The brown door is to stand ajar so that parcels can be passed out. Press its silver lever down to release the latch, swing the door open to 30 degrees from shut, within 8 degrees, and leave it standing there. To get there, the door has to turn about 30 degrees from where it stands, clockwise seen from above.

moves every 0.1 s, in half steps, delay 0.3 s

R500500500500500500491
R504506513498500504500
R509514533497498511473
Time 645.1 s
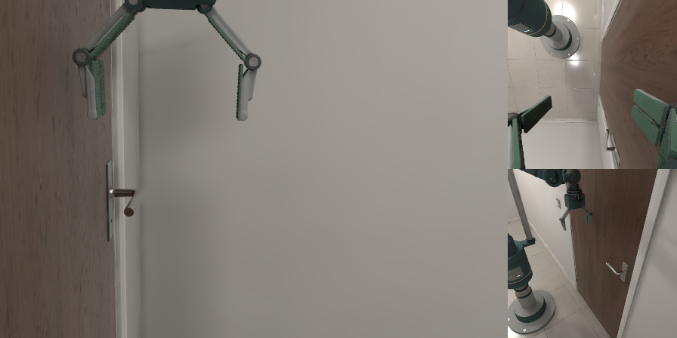C512 R474522431500600500400500490164e600397345

R513526556492496521500
R517536574492496529500
R516542588490496534476
R512544592490496534500
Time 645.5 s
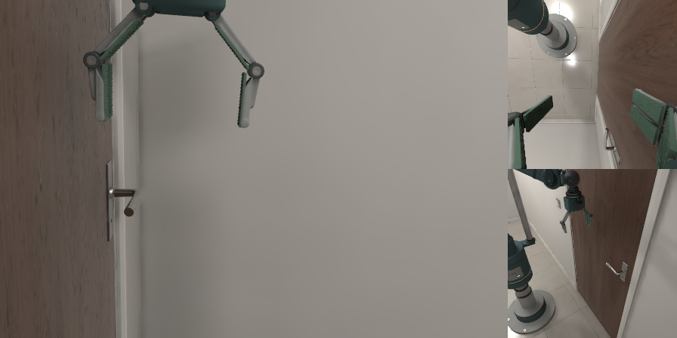C512 R475524435494600498401494489152e600397345

R503544595490498534476
R501544592490498534500
R496544593493496534477
R491544590493496534500
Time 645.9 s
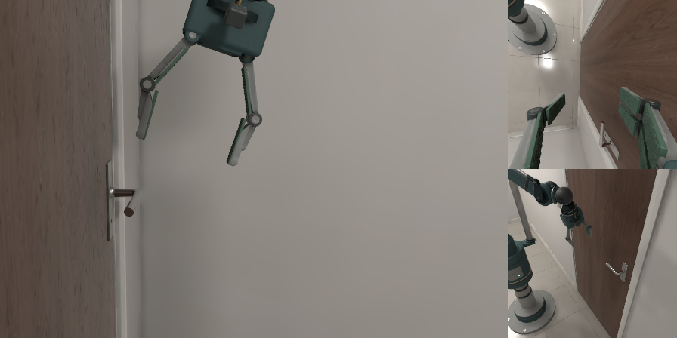C512 R477533455469594487406467488115e595397350

R485542587492496532485
R481542586492496529500
R478540580490496528500
R476538577490498528500
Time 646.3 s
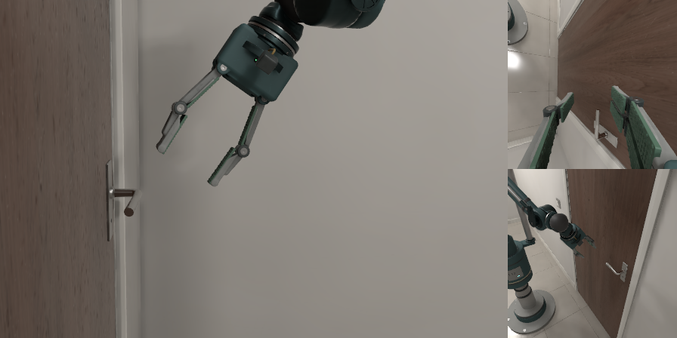C512 R476543475445581479419442489079e585400370

R472536575492498527500
R472532567493498525500
R472530561493498522500
R477522546495498518500
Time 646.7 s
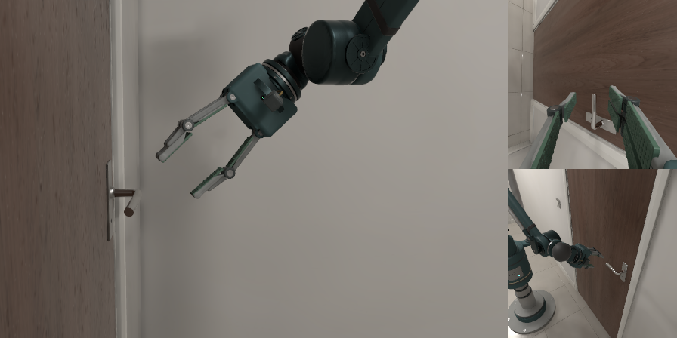C512 R471552493429564471435424492074e576409397

R483518535498498513500
R491506517498500507500
hold
hold
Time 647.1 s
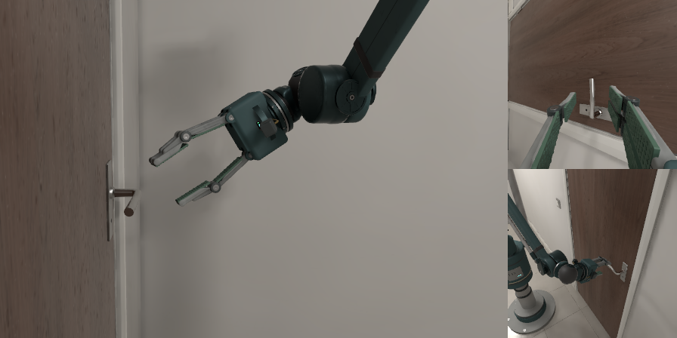C512 R465558505420550466449414495074e570420418

hold
R478514491
R455528481500500500472
R441538478
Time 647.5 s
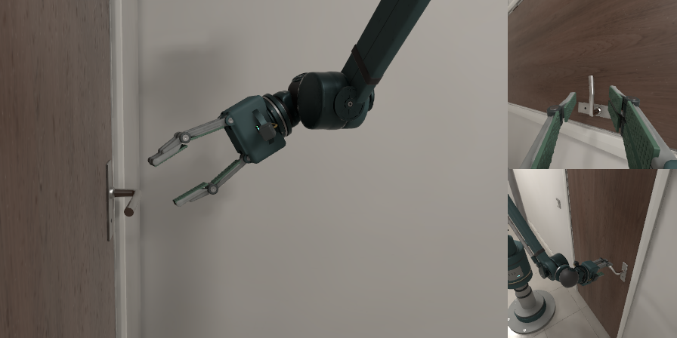C512 R464558506419548466450413495074e569422422

R443536477
R448532480501500499500
R464522484
R476514492
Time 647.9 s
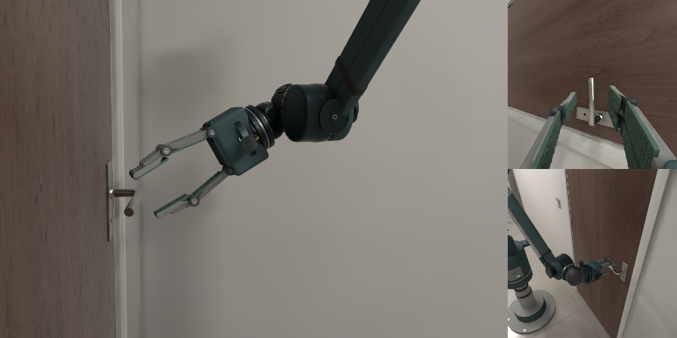C512 R455565502419548466451413496063e565425423

R485508495500500500460
R494502497500500500460
R497502497500500500467
hold
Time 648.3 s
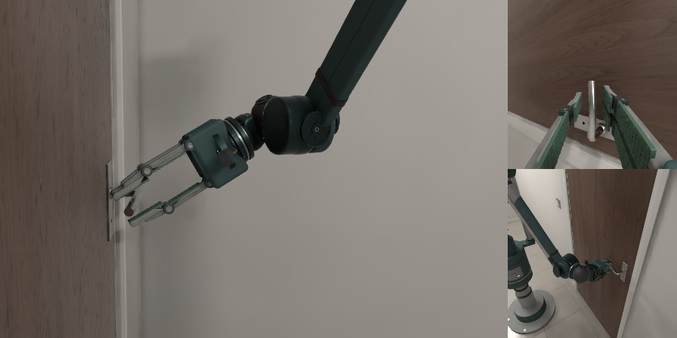C512 R447569499419548466450413495041e559427425

R499500499
hold
hold
R499506499506502500500
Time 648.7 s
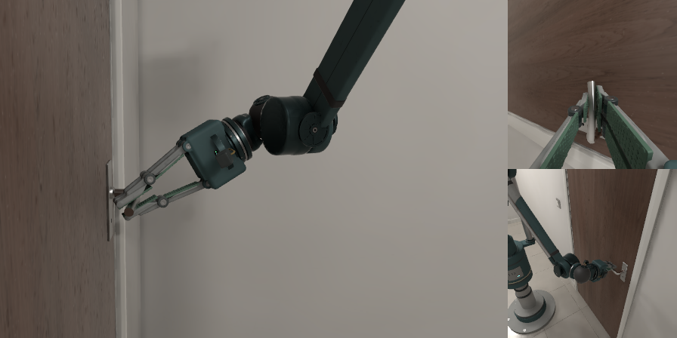C512 R446569499420549466450413494015e559427425

R500512500515504502500
R499522501525504504500
R500528503530502505500
R498530504534502504500
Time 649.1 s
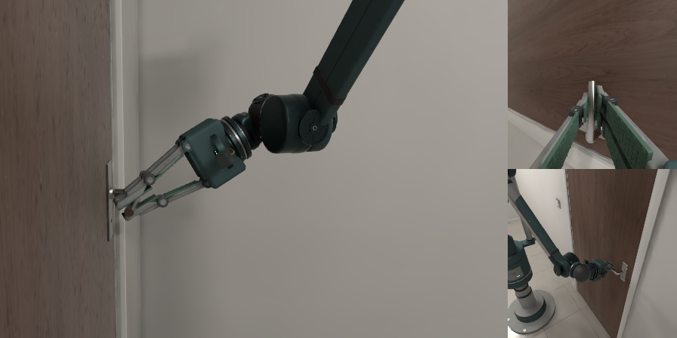C512 R446570499420551468450414489014e559427424

R498530507534502504500
R498530510534502504500
R498530513534502504500
R497528514534502504500
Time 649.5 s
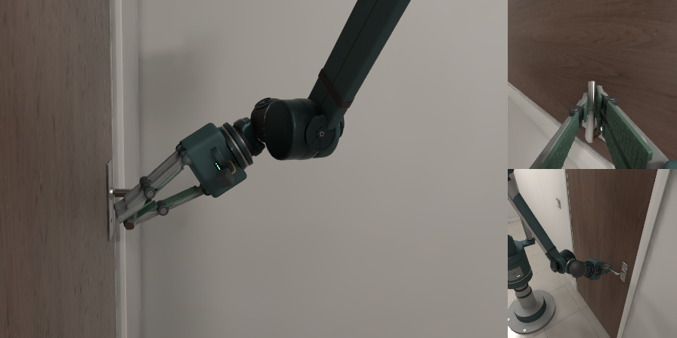C512 R446574500418554482453418467014e559424420

R497526514530502503500
R501522513524502502500
R507520513518502502500
R519516509510504502500
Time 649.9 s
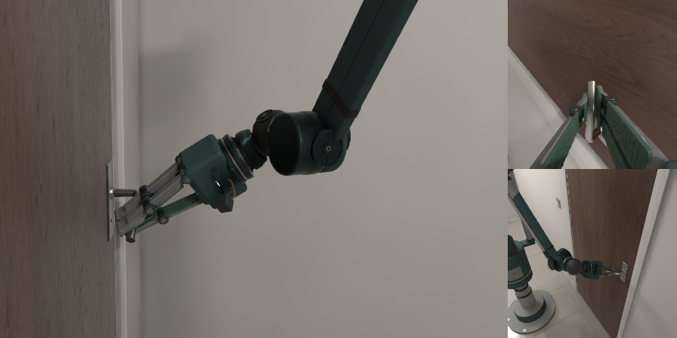C512 R446579502416555498455429446014e559423417

R531512507504506502500
R548510505500508500500
R562508502497510500500
R578504496487514501500
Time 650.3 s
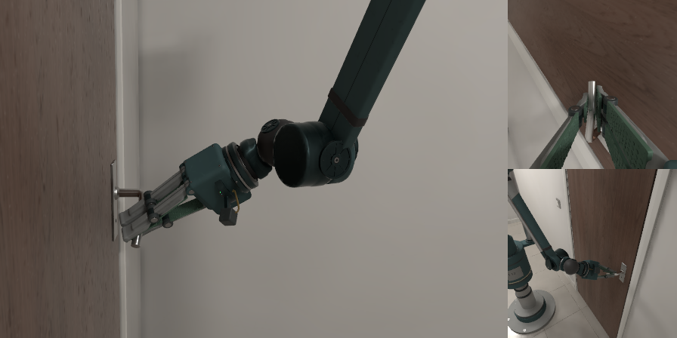C512 R449581503416554506455436438014e559422417

R587500488479516501500
R590496482472516502500
R584492479467514503500
R583490478466514504500
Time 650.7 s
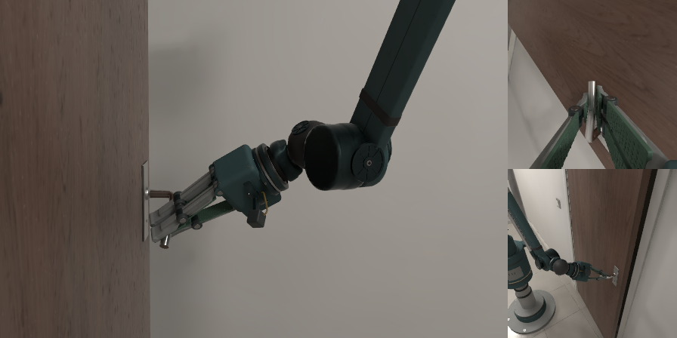C512 R464580502417554512449433445014e565419414

R582490476466516504500
R582490473464516506500
R580488472466516507500
R580488469466516507500
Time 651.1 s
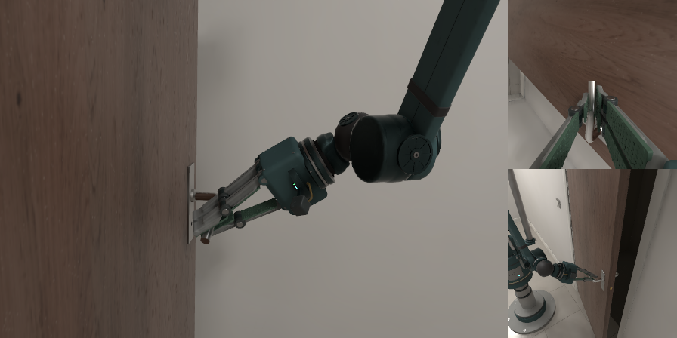C512 R483577497417555509446422468014e575414409

R579488468466516507500
R578488466467516509500
R576488468468516510500
R571492467476514509500
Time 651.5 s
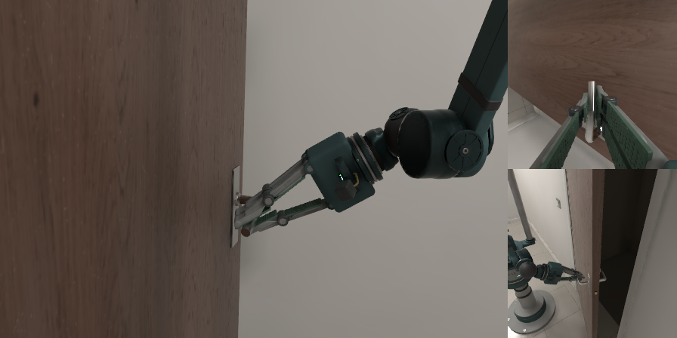C512 R504572490415552505448415497014e587409403

R564498469486514505500
R553500472489512502500
R543500476490510501500
R532500481491508502500
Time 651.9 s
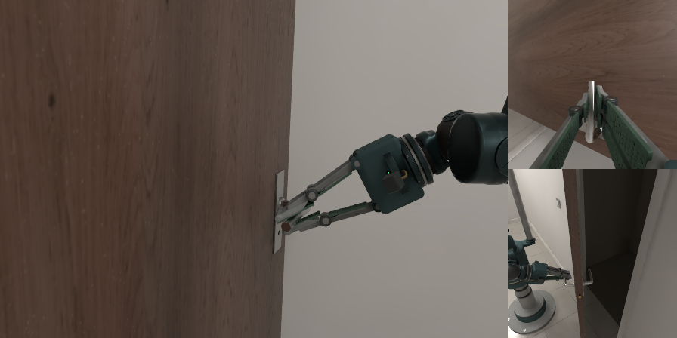C512 R519569484413548506453413513014e593408400

R522500485493506501500
R509500492
hold
R499500499
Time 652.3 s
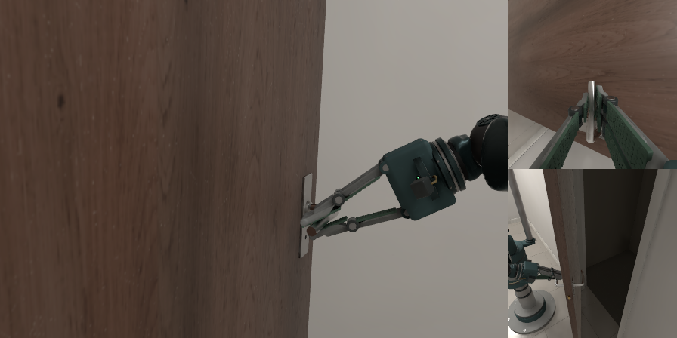C512 R528569479413549511454413517014e597406395

hold
R500500497491502502531
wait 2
R499500499
hold
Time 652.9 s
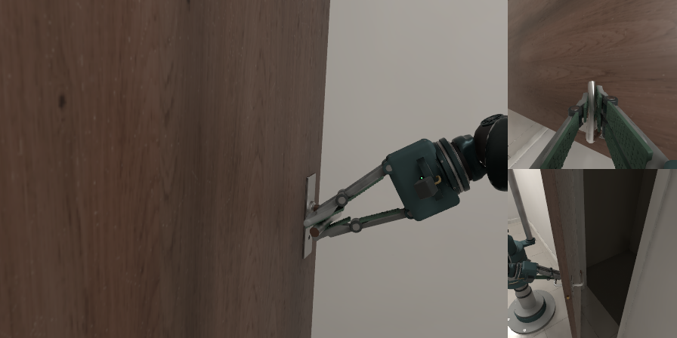C512 R529569479414549512453413518015e598405394

hold
hold
hold
R503498500500500500540
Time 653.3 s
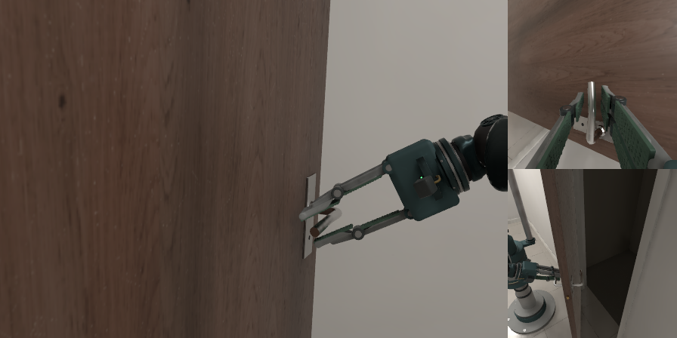C512 R528569479413549511454413520046e598406394

R517490498500500500540
R536480494500500500540
R556470492500500500540
R571462491500500500540
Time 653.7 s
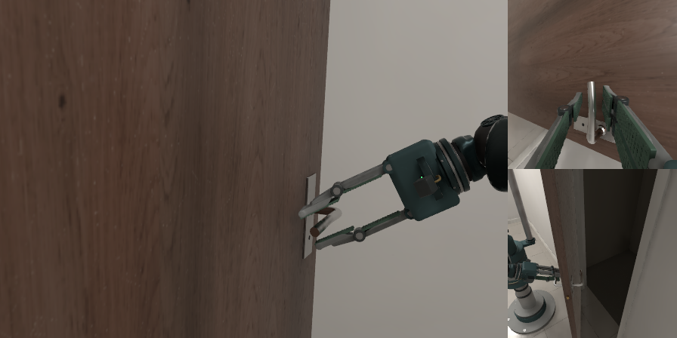C512 R529569479413548511454413521046e598406395

R580454489500500500540
R581454488500500500540
R574460489500500500540
R561468492500500500527
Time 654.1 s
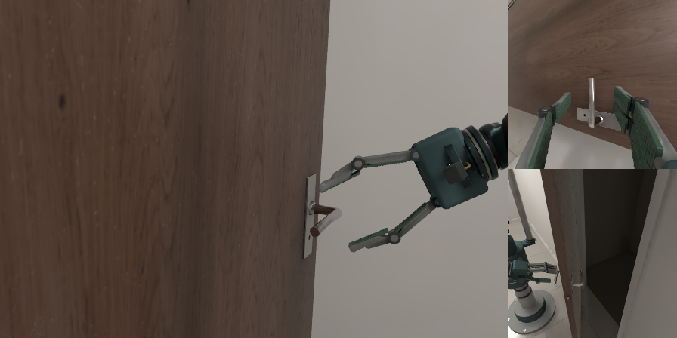C512 R541563477413549511454414521104e602403385

R540476496
R523486498
R510494499
hold
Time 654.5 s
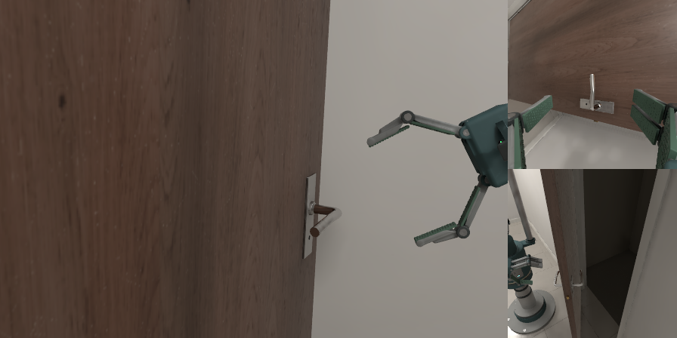C512 R557554475413549511454414521164e605400373

hold
hold
hold
hold
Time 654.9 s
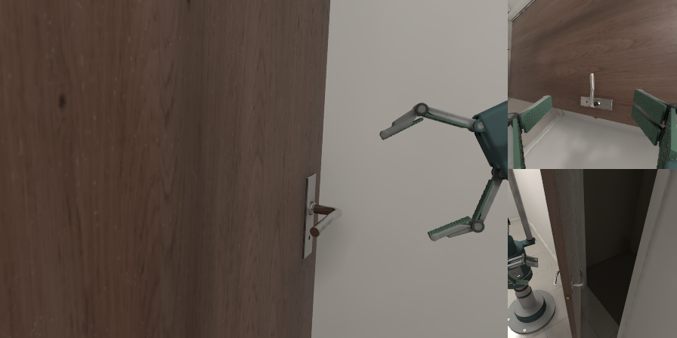C512 R560552475413549511454414521164e606399370

hold
hold
hold
hold
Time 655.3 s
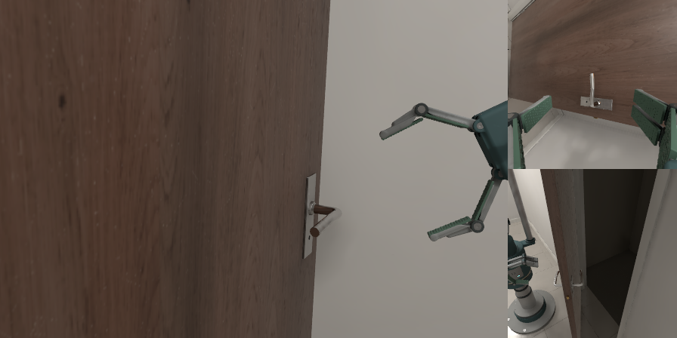C512 R560552475413549511454414521164e606399370

hold
hold
hold
hold
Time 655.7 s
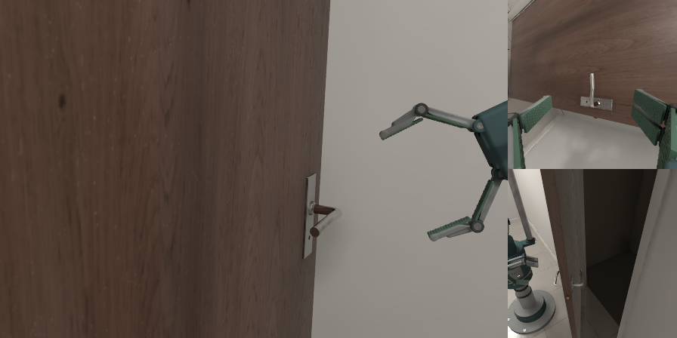C512 R560552475413549511454414521164e606399370

done
